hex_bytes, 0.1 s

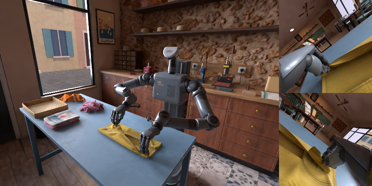R -149 499 884, -26 91 -32, -57 -41 -71, 0, tips 16 38 124, 24 50 125, 6 50 126, -13 48 121. L 29 525 654, -26 91 -32, 57 41 71, 0, tips 16 -36 124, 24 -51 125, 6 -51 126, -13 -47 121. Base. Camera 562, 1 30 95, 100 -2 0

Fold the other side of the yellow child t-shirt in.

8067BB83E7EA804802FFF80080080080080080080080080080080080080181C80C8227FB803FE9800800800800800800800800800800800800800800800
